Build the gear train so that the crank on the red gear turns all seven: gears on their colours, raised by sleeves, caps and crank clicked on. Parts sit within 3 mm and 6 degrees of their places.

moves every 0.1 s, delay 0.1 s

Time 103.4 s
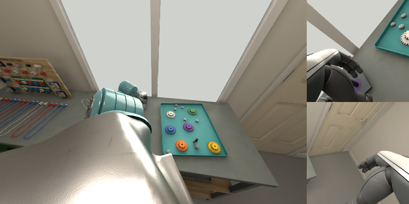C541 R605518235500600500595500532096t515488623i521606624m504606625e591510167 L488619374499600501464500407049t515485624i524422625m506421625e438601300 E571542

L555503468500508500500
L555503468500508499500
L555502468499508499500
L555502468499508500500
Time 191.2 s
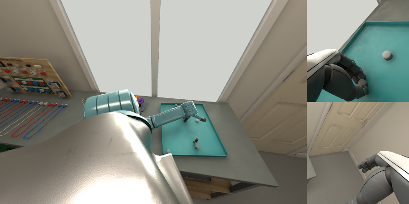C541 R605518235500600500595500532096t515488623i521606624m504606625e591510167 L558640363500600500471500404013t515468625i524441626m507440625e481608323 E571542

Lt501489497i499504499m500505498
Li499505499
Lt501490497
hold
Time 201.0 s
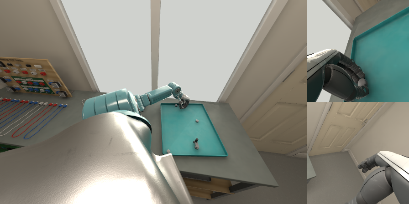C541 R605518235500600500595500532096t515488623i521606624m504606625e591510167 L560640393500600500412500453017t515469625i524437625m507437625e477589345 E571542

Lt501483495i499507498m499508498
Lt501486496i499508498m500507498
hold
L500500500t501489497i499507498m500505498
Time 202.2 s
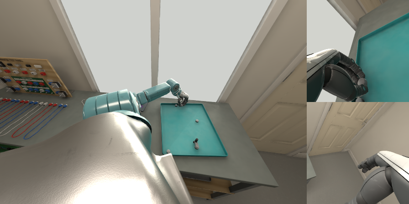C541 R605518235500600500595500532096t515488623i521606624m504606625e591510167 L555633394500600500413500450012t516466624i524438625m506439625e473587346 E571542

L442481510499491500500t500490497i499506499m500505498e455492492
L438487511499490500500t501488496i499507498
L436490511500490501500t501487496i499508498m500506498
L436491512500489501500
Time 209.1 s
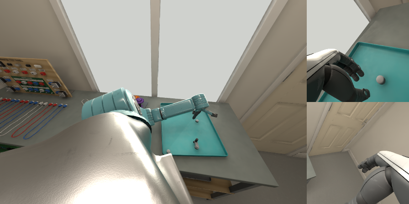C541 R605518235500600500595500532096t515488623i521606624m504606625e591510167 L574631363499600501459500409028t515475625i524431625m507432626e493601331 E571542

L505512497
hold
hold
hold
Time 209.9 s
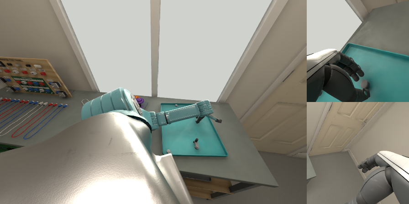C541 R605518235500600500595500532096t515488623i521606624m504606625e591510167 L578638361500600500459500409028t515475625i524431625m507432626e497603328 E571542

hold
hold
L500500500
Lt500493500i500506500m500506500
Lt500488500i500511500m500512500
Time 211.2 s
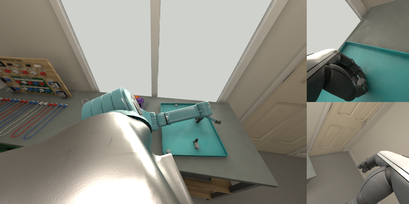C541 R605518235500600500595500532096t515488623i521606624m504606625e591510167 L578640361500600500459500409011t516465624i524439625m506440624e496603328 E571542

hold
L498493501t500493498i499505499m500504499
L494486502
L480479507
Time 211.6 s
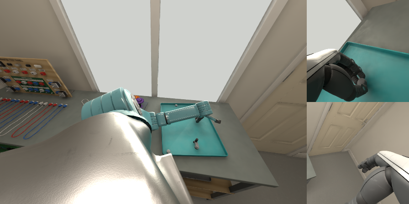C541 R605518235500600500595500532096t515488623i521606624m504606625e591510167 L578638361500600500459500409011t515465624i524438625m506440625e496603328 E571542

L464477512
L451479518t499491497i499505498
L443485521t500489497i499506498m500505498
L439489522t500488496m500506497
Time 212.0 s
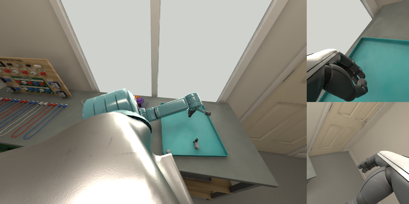C541 R605518235500600500595500532096t515488623i521606624m504606625e591510167 L562629367500600500459500409011t515465624i524439625m506440625e484601333 E571542

L439489521t501487496i499507498e440483504
L439489521m500507497
L439489522500500500500
L439490522
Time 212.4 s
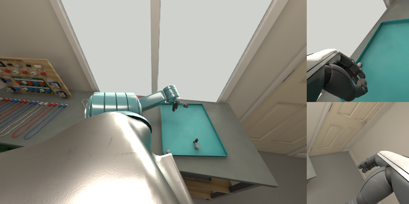C541 R605518235500600500595500532096t515488623i521606624m504606625e591510167 L536625375500600500459500409011t515465624i524439625m506440624e460595334 E571542

L439490522
L438489522
L438489522
L438489522
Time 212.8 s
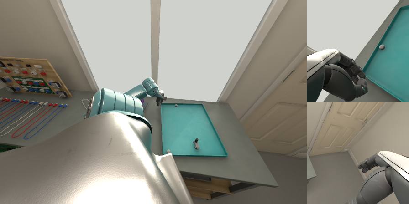C541 R605518235500600500595500532096t515488623i521606624m504606625e591510167 L510620384501600499459500409011t515465624i524439625m506440624e441590326 E571542

L439490522
L439490522
L439490521
L438490521
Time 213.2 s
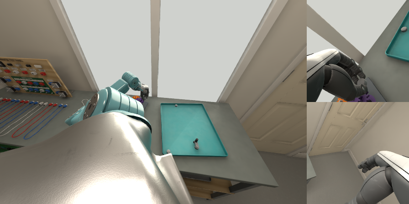C541 R605518235500600500595500532096t515488623i521606624m504606625e591510167 L481615395501600499459500409011t515465624i524439625m506440624e428584317 E571542

L440493521
L447503519
L458513515501501500500
L475518509
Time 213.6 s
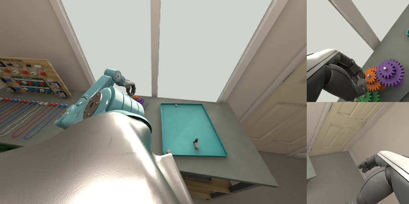C541 R605518235500600500595500532096t515488623i521606624m504606625e591510167 L460615402501600499459500409011t515465624i524439625m506440624e425581315 E571542

L490516504
L498510501
L500504500
hold
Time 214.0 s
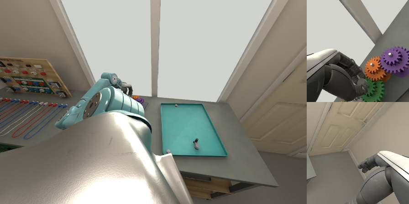C541 R605518235500600500595500532096t515488623i521606624m504606625e591510167 L456620404501600500458501409011t515465624i524439625m506440624e425582314 E571542

hold
hold
L500502499500500501500
L500504499
L500505499
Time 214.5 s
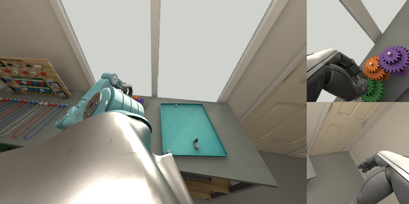C541 R605518235500600500595500532096t515488623i521606624m504606625e591510167 L456621403500600500458500409011t515465624i524439625m506440624e425582314 E571542

L500505500
L500504500
L500504500
L500504500
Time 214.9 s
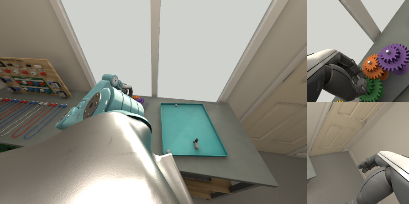C541 R605518235500600500595500532096t515488623i521606624m504606625e591510167 L456623403500600500458500409011t515465624i524439625m506440624e426583313 E571542

L500504500
hold
hold
hold
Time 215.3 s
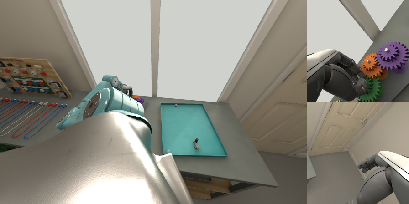C541 R605518235500600500595500532096t515488623i521606624m504606625e591510167 L456624403500600500458500409011t515465624i524439625m506440624e426583313 E571542

L500499500t500493498i499504499m500504499
Lt500499500i500501500m500501500
L500499500t500501500i500499500m500499500
L500499500t500502500i500498500m500498500
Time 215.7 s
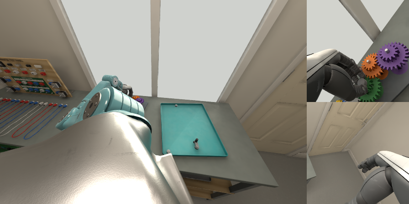C541 R605518235500600500595500532096t515488623i521606624m504606625e591510167 L456624403500600500458500409012t514466624i524439625m506440625e426583313 E571542

Lt500502500i500498500m500498500
Lt500502500i500497500m500497500
Lt500505500i500495500m500495500
Lt501505500i500497500
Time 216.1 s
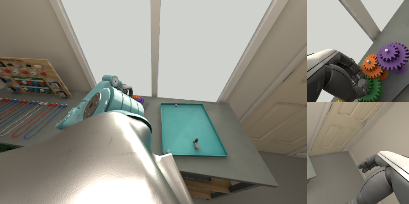C541 R605518235500600500595500532096t515488623i521606624m504606625e591510167 L456624403500600500458500409018t514469624i524436625m506437625e426583313 E571542

Li500498500
hold
Lt500501500
L500499500m501499500
L501493500
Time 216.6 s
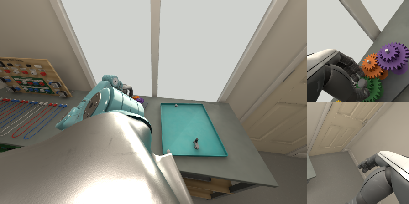C541 R605518235500600500595500532096t515488623i521606624m504606625e591510167 L456624403500600500458500409026t515473624i524433625m506433625e426583313 E571542

L503486500500501500500
L514479499501503500500
L528477499502506499500t500502500i500498500m500499500
L545484499503511498500
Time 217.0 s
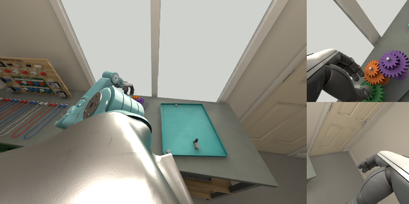C541 R605518235500600500595500532096t515488623i521606624m504606625e591510167 L460617403500600502455501411026t515474624i524433625m507432625e425582314 E571542

L557494498504514497500
L561502498505516496500
L562507498505517496500
L562509498505518495500
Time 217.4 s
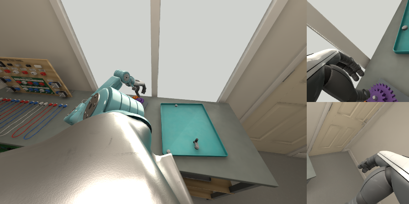C541 R605518235500600500595500532096t515488623i521606624m504606625e591510167 L486616403506600508436510424029t515475624i524431625m507431625e431584321 E571542

L562508498505518494500
L562508498505519494500
L561509498504519494500
L561509499504518494500
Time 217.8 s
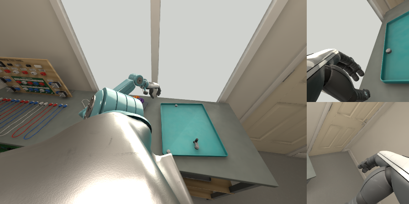C541 R605518235500600500595500532096t515488623i521606624m504606625e591510167 L510619402515598511421519442029t515475624i524431625m507431625e438586327 E571542

L561509499504517493500
L562509499503517493500
L560509499502516494500
L554512499502514495500
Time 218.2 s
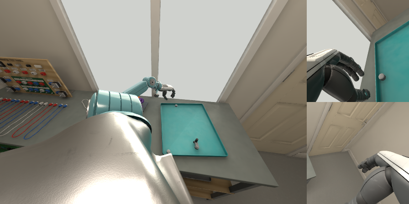C541 R605518235500600500595500532096t515488623i521606624m504606625e591510167 L536623402526596511411528465029t515475624i524431625m507431625e450587337 E571542

L546517499501511496500
L529518500501507497500
L513515500500503498500
L503510499
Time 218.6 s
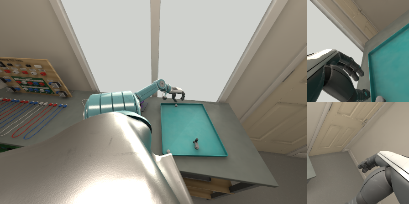C541 R605518235500600500595500532096t515488623i521606624m504606625e591510167 L553629401532594508408533478029t515475624i524431625m507431625e466589343 E571542

hold
hold
hold
L500505501
L500510502
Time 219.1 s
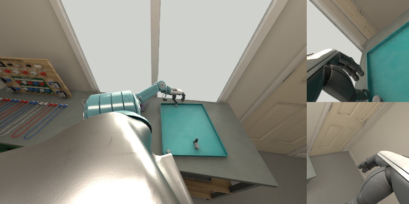C541 R605518235500600500595500532096t515488623i521606624m504606625e591510167 L553631401533594508408534478029t515475624i524431625m507431625e467590342 E571542

L500511502
L500509501
L500507500
L500505499
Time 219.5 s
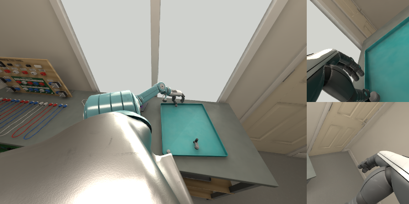C541 R605518235500600500595500532096t515488623i521606624m504606625e591510167 L553635402533594508408534478029t515475624i524431625m507431625e469592341 E571542

L500503497
L500502493
L499502491
L499501492
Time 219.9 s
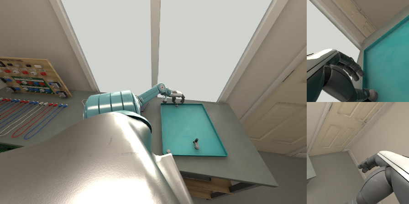C541 R605518235500600500595500532096t515488623i521606624m504606625e591510167 L553636401533594508408534478028t515474624i524431625m507431625e469592341 E571542

L500499495t501503501
L500496498
L499493499500500502500
L498492499499500504500
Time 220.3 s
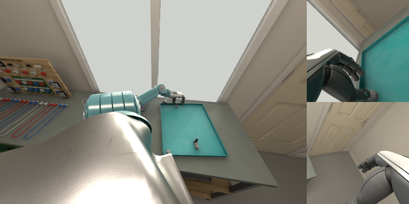C541 R605518235500600500595500532096t515488623i521606624m504606625e591510167 L553635398532594508408533478030t515476625i524431625m507431625e466592340 E571542

L497495498498500509500t500499500
L495499497496500515500
L494501497496500518500
L493504497496500518500
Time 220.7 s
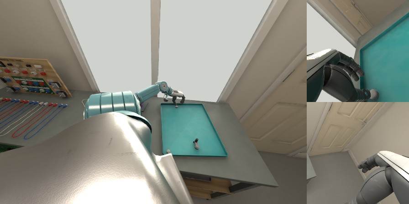C541 R605518235500600500595500532096t515488623i521606624m504606625e591510167 L551633397520598505405521477030t516476625i524431625m507431625e466588344 E571542

L495506498497500513500
L497507499498500508500
hold
hold
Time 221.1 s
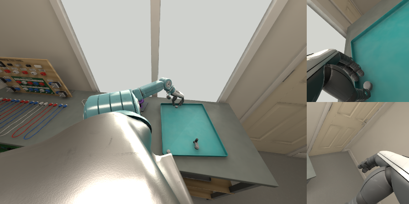C541 R605518235500600500595500532096t515488623i521606624m504606625e591510167 L548635396500600501403501476029t516475625i524431625m507431625e469583348 E571542

L500500500
hold
L500501500
L501504500
L502507499499501500500
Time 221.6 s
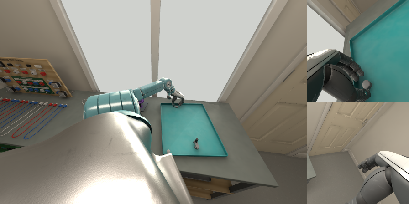C541 R605518235500600500595500532096t515488623i521606624m504606625e591510167 L548636396500600500403500476029t516475625i524431625m507431625e469583348 E571542

L501510499
L500511500
L500508500
hold
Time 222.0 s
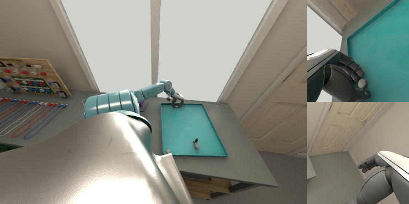C541 R605518235500600500595500532096t515488623i521606624m504606625e591510167 L548640396500600499403500477029t516475625i524431625m507431625e471584347 E571542

Lt499500500
Lt499496500i500503500m500503500
Lt500491500i500509500m500508500
Lt500492500i500508500m500506500
Lt500493498i499503499m500502499
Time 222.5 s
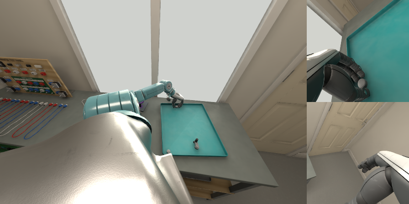C541 R605518235500600500595500532096t515488623i521606624m504606625e591510167 L549640396500600500403500477021t515472625i524436626m507436625e471585348 E571542

Lt501488496i499505498m499505498
Lt501483495i498507498m499508498
Li499508498m499508498
Lt501487496
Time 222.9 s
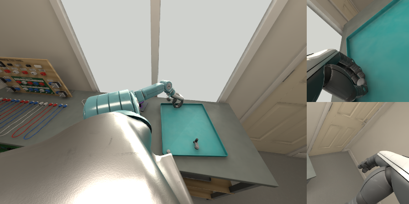C541 R605518235500600500595500532096t515488623i521606624m504606625e591510167 L549640396500600500403500477012t516466624i524439625m506439625e471585347 E571542

hold
hold
L499494500
L495487500500499500500
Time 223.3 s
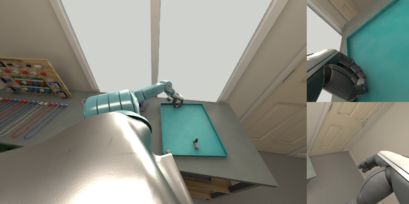C541 R605518235500600500595500532096t515488623i521606624m504606625e591510167 L549640396500600499403500477011t516465624i524439625m506439625e471585347 E571542

L483478502500496500500
L468474504500493500500
L454476506500490500500
L446480507500488500500
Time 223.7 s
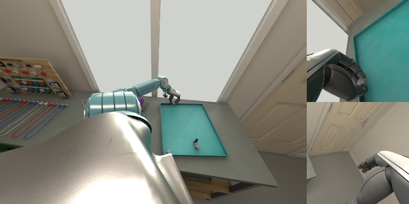C541 R605518235500600500595500532096t515488623i521606624m504606625e591510167 L539631397500600500404500470011t516465624i524439625m506439625e462581348 E571542

L441483508500487500500t499488497m500507497
L440485508500485500500
L439486508500484501500
L439485508500484501500
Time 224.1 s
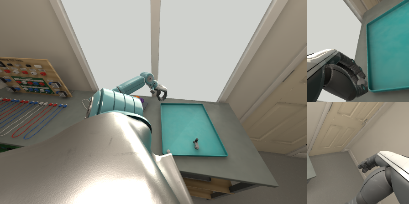C541 R605518235500600500595500532096t515488623i521606624m504606625e591510167 L515624400501600500412501452011t516465624i524439625m506440625e445579340 E571542

L440485508500485501500
L440486508500485500500
L440486508500486500500
L441488507499487501500
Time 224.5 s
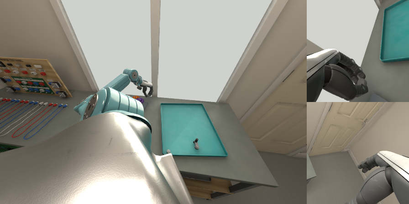C541 R605518235500600500595500532096t515488623i521606624m504606625e591510167 L489617404501600501425501434011t515465624i524439625m506440625e434580330 E571542

L449494506499489501500
L459502505500491501500
L475509504
L489512502500498500500
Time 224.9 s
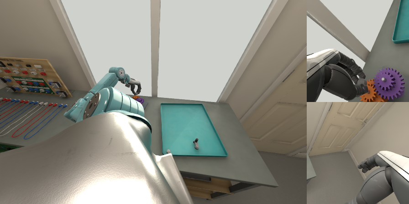C541 R605518235500600500595500532096t515488623i521606624m504606625e591510167 L469616406500600500436500423011t515465624i524439625m506440625e429579323 E571542

L497509500500499500500
hold
hold
hold
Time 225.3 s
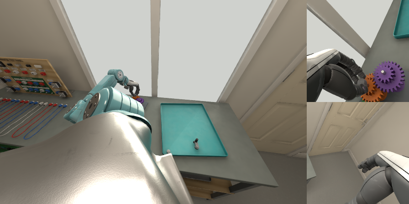C541 R605518235500600500595500532096t515488623i521606624m504606625e591510167 L468618406500600500437500423011t515465624i524439625m506440625e429581322 E571542

hold
L501502500
L501505499
L500506499
L500506500
L500505500t499488496
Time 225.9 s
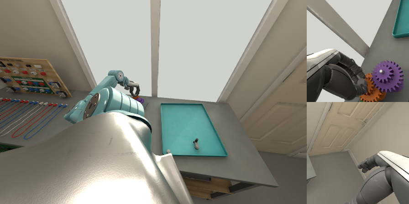C541 R605518235500600500595500532096t515488623i521606624m504606625e591510167 L468620406500600500436500423011t515465624i524439625m506440625e429581321 E571542

L500505500
hold
hold
L500500500t499490496i498506498m501505497
